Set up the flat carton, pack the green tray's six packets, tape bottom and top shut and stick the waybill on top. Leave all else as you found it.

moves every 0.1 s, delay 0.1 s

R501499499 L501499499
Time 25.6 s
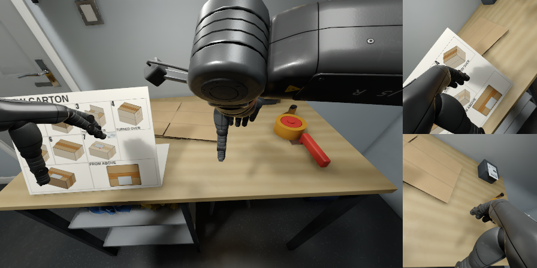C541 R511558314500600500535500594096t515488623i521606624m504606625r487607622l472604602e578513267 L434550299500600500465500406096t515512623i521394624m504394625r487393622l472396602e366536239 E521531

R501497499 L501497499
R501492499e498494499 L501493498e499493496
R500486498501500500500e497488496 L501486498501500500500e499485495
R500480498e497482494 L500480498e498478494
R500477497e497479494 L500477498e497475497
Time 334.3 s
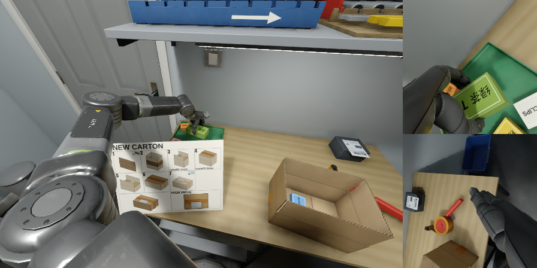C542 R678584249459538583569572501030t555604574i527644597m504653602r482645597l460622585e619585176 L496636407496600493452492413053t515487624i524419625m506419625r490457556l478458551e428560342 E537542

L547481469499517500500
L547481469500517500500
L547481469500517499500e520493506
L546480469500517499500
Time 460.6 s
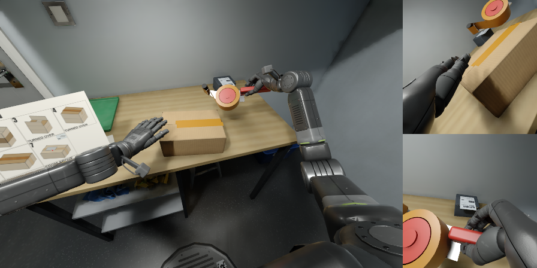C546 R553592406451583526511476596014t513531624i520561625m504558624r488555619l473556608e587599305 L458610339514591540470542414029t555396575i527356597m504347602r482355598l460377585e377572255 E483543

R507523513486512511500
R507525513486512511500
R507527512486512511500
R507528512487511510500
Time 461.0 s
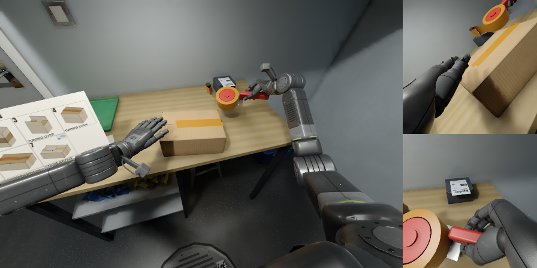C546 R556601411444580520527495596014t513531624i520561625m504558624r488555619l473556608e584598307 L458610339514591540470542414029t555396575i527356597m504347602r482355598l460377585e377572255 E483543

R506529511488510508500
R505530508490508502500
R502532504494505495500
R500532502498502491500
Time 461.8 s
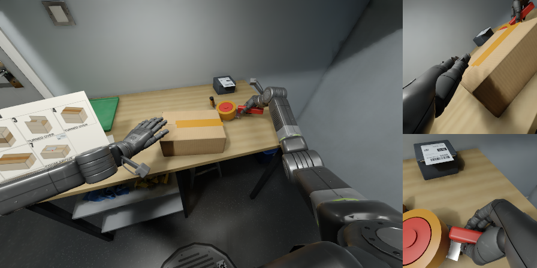C546 R558627417450586514543510590014t513531624i520562625m504559625r488555619l472557608e577599310 L458610339514591540470542414029t555396575i527356597m504347602r482355598l460377585e377572255 E483543

Rt500499500i500499500m500499499
Rt499498500i500501500m500500499r500501500l501499500
Rt499498500i499501500m500501499r500502500l501500499
Rt499498500i499502500m500502500r500503500l500502500
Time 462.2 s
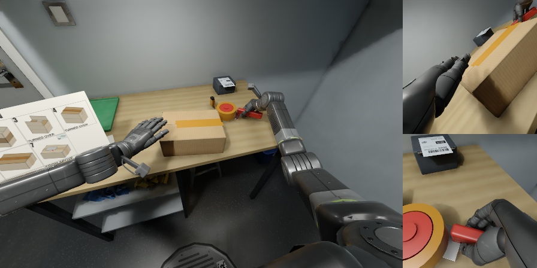C546 R558631416451586514543510590018t514529624i520564625m503560625r488555619l472558609e576600310 L458610339514591539470542414029t555396575i527356597m504347602r482355598l460377585e377572255 E483543

Rt500498500i500502500m500503500r500503500l500503500
Rt500492500i500509500m500510500r500511501l501509501
Rt501490500i501511500m501513500r500512501l502518500
Rt501493500i501508500m501514500r500511501l502518499
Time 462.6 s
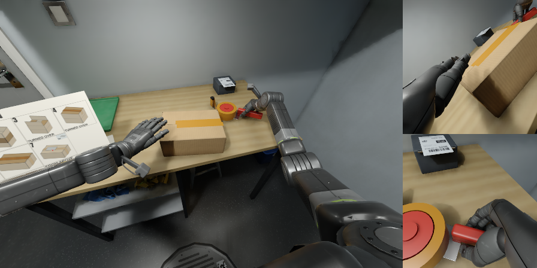C546 R558630416451586514543510590029t514524624i520569625m503567625r488563620l472564609e577600310 L458610339514591540470542414029t555396575i527356597m504347602r482355598l460377585e377572255 E483543

Ri501502500m501506500r500509501l501510500
Rm500501500l500502500
R500499499m500498500r499505501
Rr499504501
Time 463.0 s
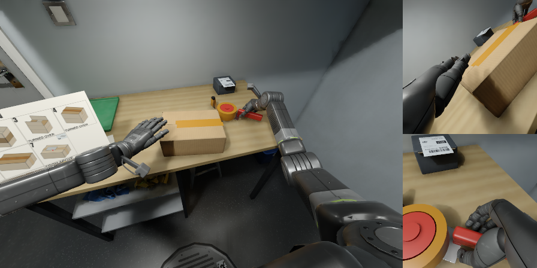C546 R558630416452586514543510590040t514519624i521574625m504575625r488572621l473578609e577600310 L458610339514591540470542414029t555396575i527356597m504347602r482355598l460377585e377572255 E483543

Rr499504501
hold
Rr499504501
Rr499504501
R500497499r499505501 L501498498499500500500
R500481499 L503495489492499502500
R500462499500499500500 L506492479485499505500
R500448500500498499500r501499500 L508490473481499507500e505468517
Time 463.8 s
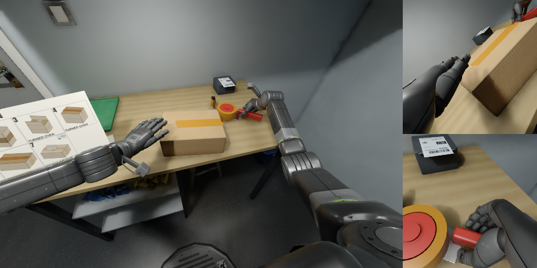C546 R558626416452586514543510590040t514519624i521574625m504575625r487578622l473577609e577598311 L459609337513593534470536412029t555396575i527356597m504347602r482355598l460377585e378567257 E483543

R498446499500496497500t501502500i500499500m500498500r501496499l500498500 L508491471479499507500e507468518
R489454497500492492500t501504500i500498500m500500501r501495499 L508491471479499507500e510471519
R478465495501488488500t501511498i500494499m500498500r500492500l500494500 L508492472480499507500e511476518
R464478493502486485500t500503500i500496500m500496500r500496500 L508491472480498507500
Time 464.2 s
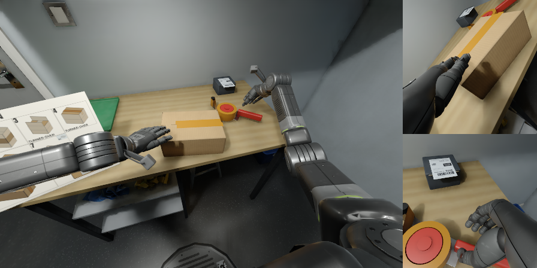C546 R556608416457590510536507593036t515522624i521572625m504574625r488574621l473575609e577591315 L461607325503600507469508405029t555396575i527356597m504347602r482355598l460377585e381557265 E483543

R454488491502485485500t500503501i500495500m500495500r500495500l500495500 L507491473480498506500
R448496489503485485500i500497500m500495500r500495500l500495500 L506493476482499505500
R446497489503485485500t500503500i500495500m500495500r500495500l500495500 L505494481486499504500
R445498488503485485500t500505500i500496500m500495500r500495500l500495500 L503496488492500503500
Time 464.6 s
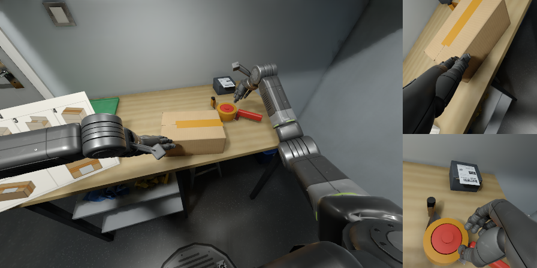C546 R542604413472596507520499598027t515526625i521567625m504569625r488568622l473570609e572590317 L464604315496599484471484406029t555396575i527356597m504347602r482355598l460377585e385552269 E483543

R447497489503486485500t500508500i500496500m500493500r500495500l500496500
R446498488503485485500t500504500i500495500m500495500r500495500l500496500
R449498489503486486500t500505500m500495500r500495500l500496500
R467499492502491491500t500504500i500495500m500495500r500496500l500496500
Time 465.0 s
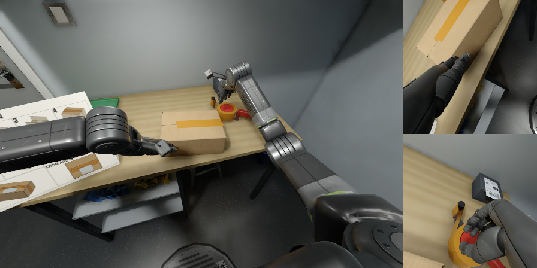C546 R519604409494600507496492600014t515532625i521561625m504561625r488561622l473563609e560590320 L465604312493597477472476407029t555396575i527356597m504347602r482355598l460377585e387550271 E483543

R487499496t500507498i500497499m500498499r500497500
Rt501519493i500491497m500495498
Rt500503499i500499500m500499500
Rt501508498i500495499m500497500
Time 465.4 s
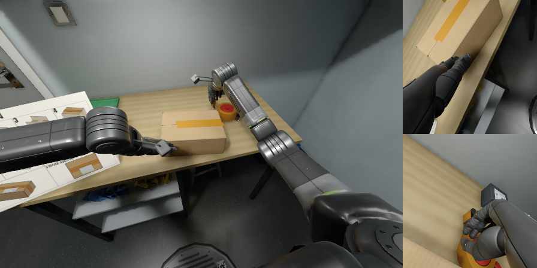C546 R514604407499600509491491599001t516541623i521556624m504557624r488558622l472560609e559589320 L465604312494597477472476407029t555396575i527356597m504347602r482355598l460377585e387550271 E483543

Rt501507497i500495498m500498499
Rt499494503i500501501m500501501
R500498498t499492503i500502501 L499499499
hold
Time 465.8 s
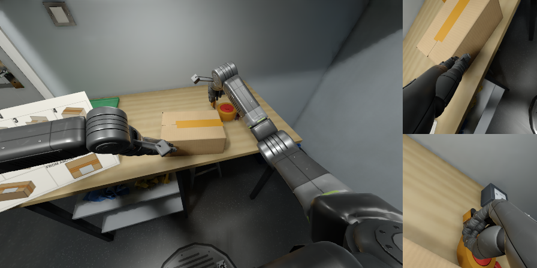C546 R514604408499600508491491599000t515542623i521556625m504556625r488557622l472560609e559589320 L465604312494597477472476407029t555396575i527356597m504347602r482355598l460377585e387550271 E483543

hold
hold
R500508498 L500509501
R501518497 L501518502500499500500
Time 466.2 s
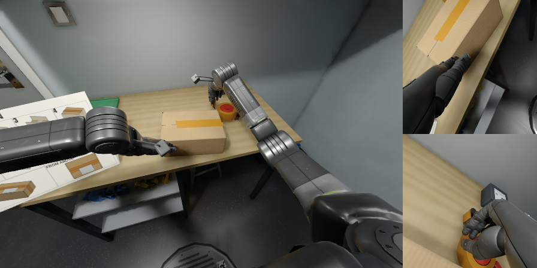C546 R514605407499600509491491599005t515537625i521557625m504557626r488557622l472560609e559590320 L464604313494597478472477407029t555396575i527356597m504347602r482355598l460377585e387551271 E483543

R502524497 L502525503
R502522496 L502522504
R502516493 L501517506
R502511490501499500500 L498511509
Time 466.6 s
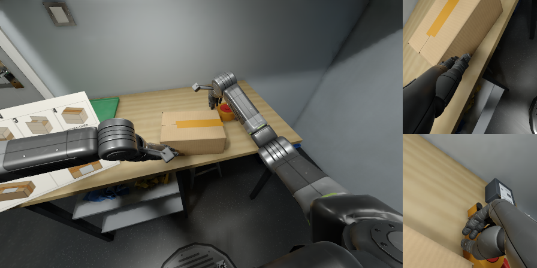C546 R514614406499600508491492599005t515537625i521557625m504557626r488557622l472560609e560595317 L465613314494597477473476407029t555396575i527356597m504347602r482355598l460377585e388556272 E483543

R506504487502497500500 L493505514500502500500e501499501
R511501484503495500500 L487501518500504500500
R516501482504493501500 L481498521500505500500
R519501481505491501500t500497500 L478498523501506500500r500499499
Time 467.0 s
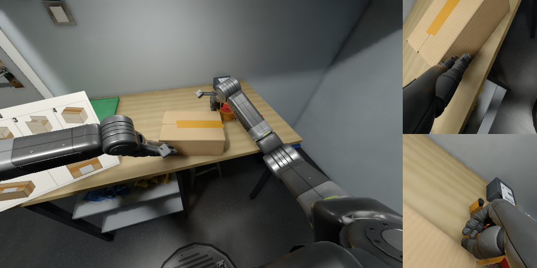C546 R517614402498599512486488598003t515539624i521557625m504557626r488557622l472560609e565598314 L462615320493597477469476408029t555396575i527356597m504348603r482356598l460377585e388556272 E483543

R519501479506490501500t501496500 L478499525501506500500m500499499
R517500478506490502500 L479499525501506500500
R515500477506490502500e535507479 L481499526500506500500
R513500477506490502500t500497501 L482499527500506500500m499498499
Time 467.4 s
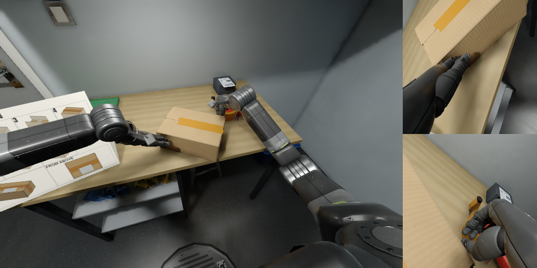C546 R525615393494598520472479594005t515537624i521557625m504557626r488557622l472560609e581603305 L452615332491597478461476411029t555396575i527356597m505348603r482355597l460377585e386556270 E483543

R512500476506490502500 L484499528500506500500
R510499475506490502500 L485499528501507500500m499498498
R508499474506490502500 L487498529501507500500m499498497e510500509
R505499473506490503500 L489498529501506500500m500498498e513499512
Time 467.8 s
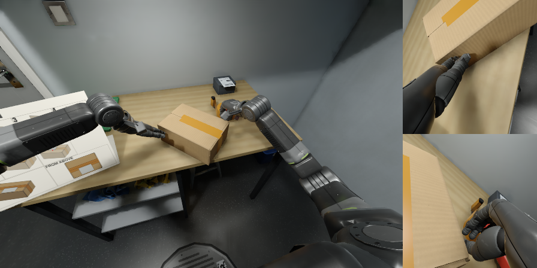C546 R528615385489596526462472588006t515536624i521557625m504557626r488557622l472560609e590604298 L447615341489597478454476415029t555396575i527356597m504347603r482355597l460377585e388557272 E483543

R503500474505490503500 L492498530501506500500m500498497
R502500473505490503500 L493500530501506500500
R500499474505490503500 L494499530500506500500
R498499473506490504500 L495499530500507500500
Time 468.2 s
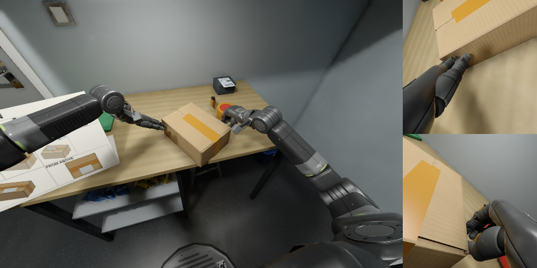C546 R529615374480593531451463579006t515536624i521557625m504557626r488557622l472560609e602604286 L443615355487597480446476420030t555396575i527356597m505346601r482355597l460377585e396558279 E483543

R496499474506490504500t500500501 L497499530501507500500
R494499474505490504500t500501500 L498499529501507500500m499499499
R492499475505490504500 L499499528501506500500
R490499476505490504500 L501498528501506500500
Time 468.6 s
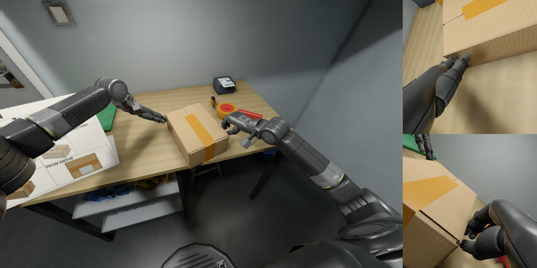C546 R527615365471589535443454568006t515536625i521557625m504557626r488557622l472560609e609602279 L442615367485597481438476425030t555396575i527357598m504345600r482355597l460377585e408559287 E483543

R489499478504491504500 L502499526501506500500m500501501
R489499481504492504500i500501500 L502498524501506501500
R494499485503493503500 L499499515501504501500i500499498
R502499490502495502500 L494498504501503500500
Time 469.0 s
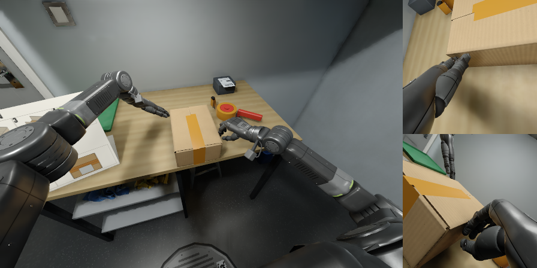C546 R523615358463586536439448560005t515536625i521556625m504557626r488557622l472560609e612600275 L443615376484597482433476430029t555396575i526357598m504346601r482355597l460377585e421559292 E483543

R507492495 L489492493m501500501
R508482498 L489482483500500500500
R507472500 L491473476e453488483
R507468500 L493468472i500500501e456484482
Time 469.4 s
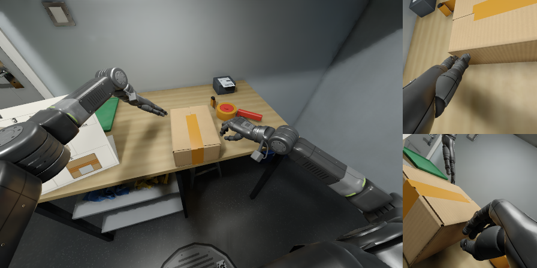C546 R526609357461585536438447557006t515536625i521557625m504557626r488557622l472560609e618593274 L439609372484597483432476431030t555396575i527356596m505346602r482355597l460377585e414556290 E483543

R506474500 L496475477e470487486
L498486487
R501496500
hold
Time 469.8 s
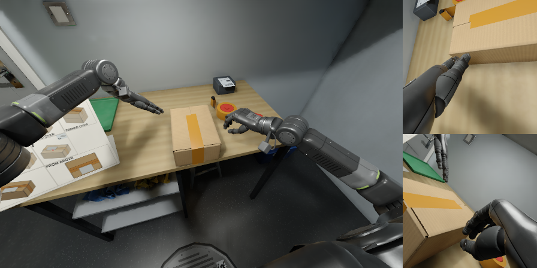C546 R528603357461585536438447557006t515536625i521557625m504557626r488557622l472560609e620589276 L439603367483597483432476430030t555396575i527356597m505346602r482355597l460377585e406553286 E483543

R499499499
R498495499499501499500 L500495498500499500500
R495479504496506497500 L503480493500494500500
R491466513493511495500 L508467486500490500500
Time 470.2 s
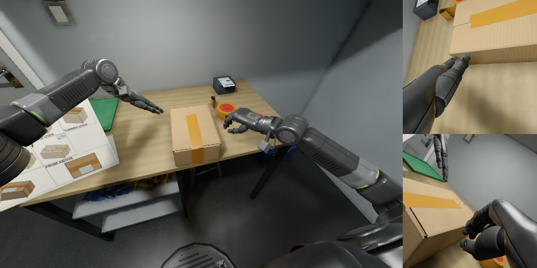C546 R527601358463586535438449560006t515536625i521557625m504557626r488557622l473560609e618589278 L439600366484597482434476429030t555396575i527356597m505346602r482355597l460377585e405552286 E483543

R484470529492515494500 L516471472500488500500
R477483543492515494500 L525484458500489500500e474487482
R473493552492514495500 L530495450500489500500e475491482
R471496555492513495500 L533498448500490500500e480492484
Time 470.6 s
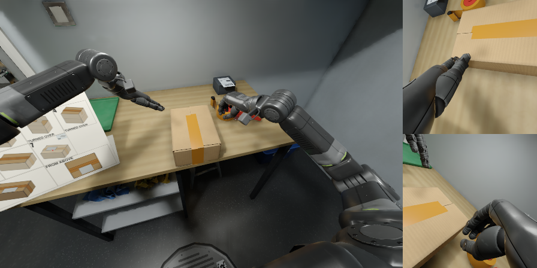C546 R521593370475592531447460575006t515536625i521557625m504557626r488557622l473560609e606593293 L446593355486597481445476420030t555396575i527356597m505346602r482355597l460377585e398547281 E483543

R471498556492513495500 L534499446500490499500e486492488
R471498555492513495500 L534498447499490499500e491491491
R471498556492513495500 L534498446499490500500e496490495
R472499555492513495500 L534499447499490500500e500491499
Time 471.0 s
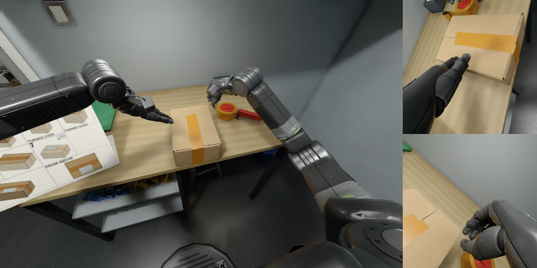C546 R511593392486596523459473587006t515536625i521557625m504557626r488557622l473560609e582592312 L460593334489597479456477413030t555396575i527356597m505346602r482355597l460377585e392544275 E483543

R473502554492513495500 L534500447499490500500e505491503
R475508549493513495500 L533500448499490499500e509491506
R482522535493512496500 L532501449499490500500
R489534520494511497500 L529507454500490500500
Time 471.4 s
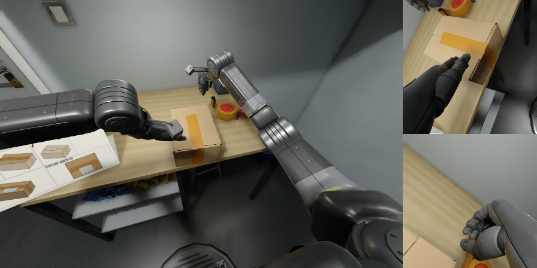C546 R501594412495599513474487595006t515536625i521557625m504557626r488557622l473560609e558580324 L474593313492597478468476408030t555396575i527356597m505346602r482355597l460377585e393540276 E483543

R496527509497507498500 L522522467500490500500
R499514503 L514533479499491500500
L505526490499494500500
hold
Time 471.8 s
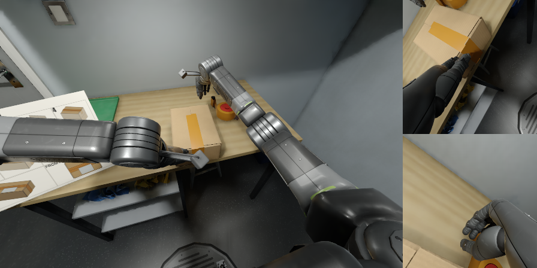C546 R499603416498600508481492598006t515536625i521557625m504557626r488557622l473560609e549577325 L481602301495597476481476405030t555396575i527356597m505346602r482355597l460377585e400542281 E483543

hold
hold
R500501499 L500500500
R501508498 L500508501
R502517496500501500500 L499518502500501499500
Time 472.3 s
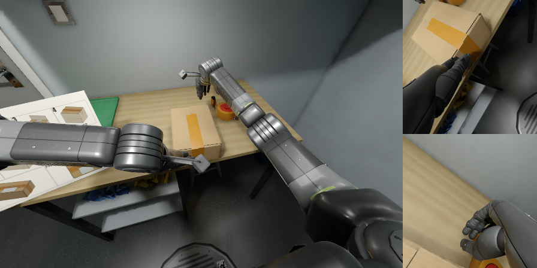C546 R499603416498600509481491598006t515536625i521557625m504557626r488557622l472560609e549578325 L481603302495597476481476405030t555396575i527356597m505346602r482355597l460377585e400543281 E483543

R502523495 L499523502
R502523494 L499522503
R502516492 L499517505
R504510490 L497511508e498504499
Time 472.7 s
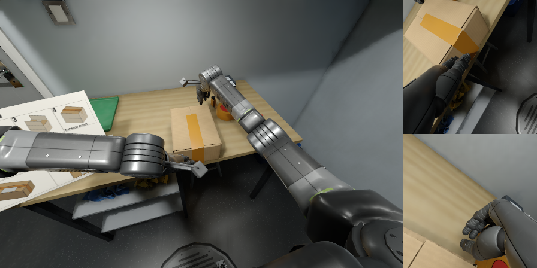C546 R500612414499600509482491598006t515536625i521557625m504557626r488557622l473560609e551584323 L481612303496597476480476405030t555396575i527356597m505346602r482355597l460377585e400549282 E483543

R510504489501498501500 L489505512500502500500
R516503489502495501500 L481501515500504500500
R523504490504493501500 L473499518501505500500m500503503
R526504491505491501500t500492502 L468499521501506500500m499498497r500499498
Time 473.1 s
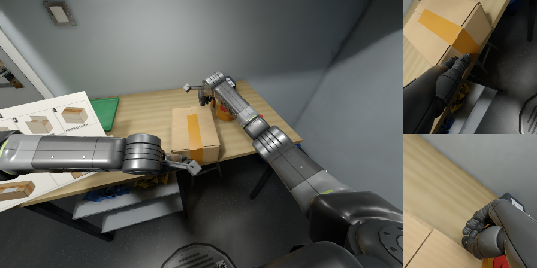C546 R504614411497599511478488597000t514543623i521557625m504557626r488557622l473560609e559588321 L476615308495597476477476406029t555396575i527356597m505349605r483357600l460377585e394550278 E483543

R528504490506490502500t501491502 L467499523500506500500
R528504488506490502500t500489502 L468499524500506500500m498495494r500498497
R527504485506490502500t500489502 L469499526500506500500m498496495r500498498
R525504484506490502500t500489502 L470499528500507500500m499496494r500499499e489498489
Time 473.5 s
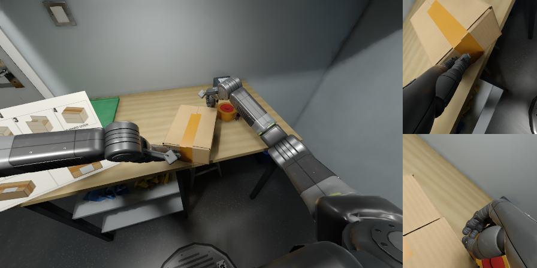C546 R515614408493598519466480592003t515539623i521557625m504557626r488557622l473560609e574593315 L464615317493597477469476408028t555396575i527356597m504350605r483356598l460377585e387550272 E483543

R523503482506490503500t501491502 L472498528500507500500m500495493e492498492
R522502481505489503500 L473498529501507500500m500496495e495499495
R520500479505489503500t502496501 L476498531501506500500
R517499478506490503500t501499501 L477498533501506500500m500497496
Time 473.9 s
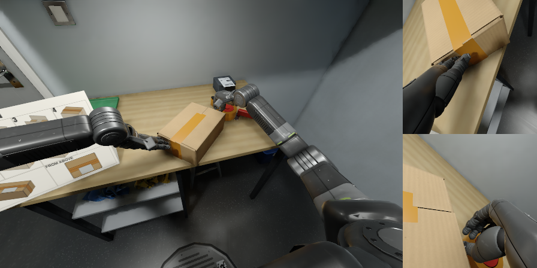C546 R522615403487596524456473586010t514532625i521557625m504557626r488557622l473560609e584595309 L454614326491597477462476411029t555396575i527356597m504348602r482355597l460377585e385550269 E483543

R515499477506490504500t501501500e532498478 L480499532500506500500m500497497
R513500476505490504500t501503500 L480499533500507500500m500497497
R511499476505490504500t501503500 L483499534501507500500m500498498
R508499475505490504500t500503500 L484499535501506500500m500498498
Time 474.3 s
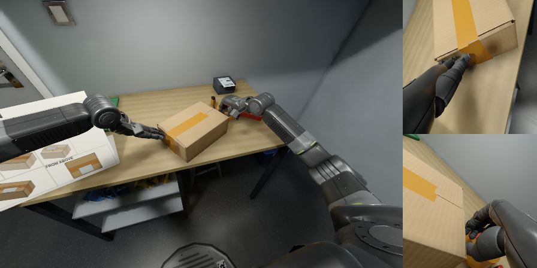C546 R529615394479593529446464577010t515532625i521557625m504557626r488557622l472560609e597595301 L445614340489597478454475415030t555396575i527356597m504346601r482355597l460377585e387551272 E483543

R506499475505490504500t500503499 L486499535501506500500m500498498
R503499475505490504500i500499500 L487499536501507500500m500498498
R501499474504490505500 L489499536501507500500m500498498
R499499474504490505500 L491499537501507500500i501500499m500499500
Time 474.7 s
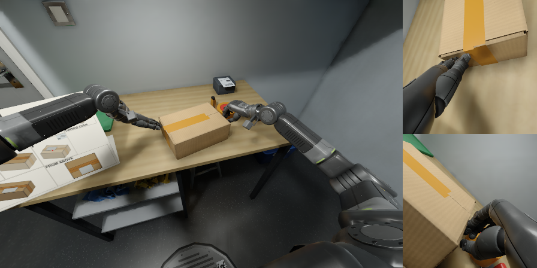C546 R531615384469589532438455565005t516536625i521556625m504557626r488557622l472560609e608593291 L439615356487597480445476420030t555396575i526358599m504345599r482355597l460377585e396555280 E483543

R497499474504490505500t499500500 L493499537501506500500i501499498m500502502
R496499476504491504500i501501501 L494499534501506501500m500503503
R501499483503493503500 L492499521501504501500i501497497
R506497491 L489497505501503500500e507496504
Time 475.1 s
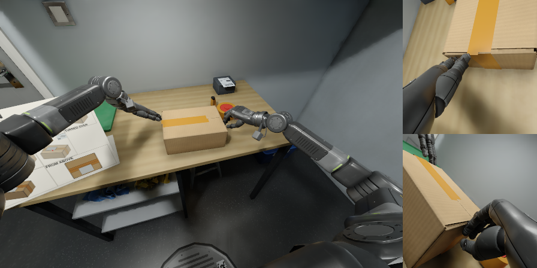C546 R530615375460585533434448554005t515536624i521555625m504557626r488557622l473560609e613591285 L436615370485597481439476425029t555396575i526359599m504347601r482355597l460377585e410557288 E483543

R509488496i500501500 L488488489i501498497e484491494
R509479499500499500500 L490478480i500500499
R508470500 L494470474i499500500
R507468500 L496469474
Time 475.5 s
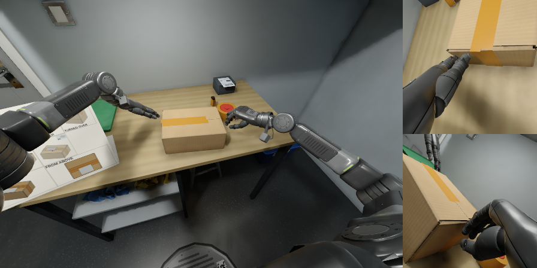C546 R533610373458585532433447552006t515536624i521557626m504557626r488557622l473560609e616588284 L432610366485597482437477426030t555396575i527356596m504347602r482355597l460377585e401553283 E483543

R504478499 L498478483i500500501
L499491492499500500500
hold
R500499500
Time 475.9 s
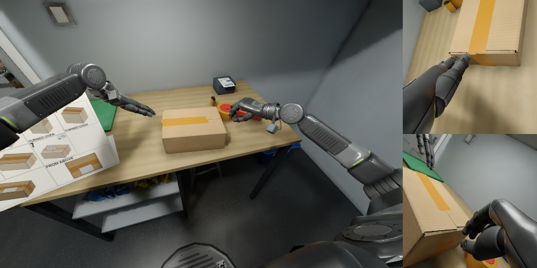C546 R535603374458585532433447552006t515536624i521557626m504557626r488557622l473560609e617585285 L432603361485597482437477426030t555396575i527356597m504347602r482355597l460377585e397550281 E483543

hold
R502499503498504501500t500498500i500502500m500502500r500502500l500502500 L505501498503498498500
R505502510495510502500 L515506497509494496500
R509504517492515503500t500497500i500503500m500503500r500504500l500503500 L523511496513491493500
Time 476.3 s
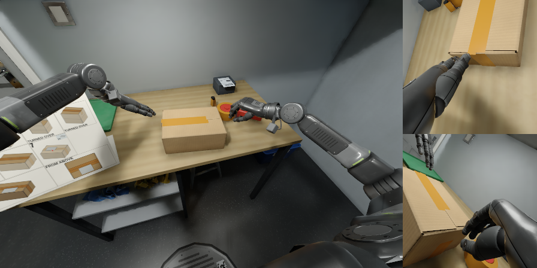C546 R536603375458585532435447555007t515536624i521558626m504558626r488558622l472561609e617585285 L433603361487598484439479424030t555396575i527356597m504347602r482355597l460377585e395551279 E483543

R511505520491517503500 L527513495515490492500e481508483
R511505521490518504500t500496500i500504500m500504500r500504500l500503500 L528513495516490491500
R511504521491518503500t500497500 L528513495516490491500
R511504520491517503500t500496500i500504500m500504500r500503500l500504500 L528514495516490491500
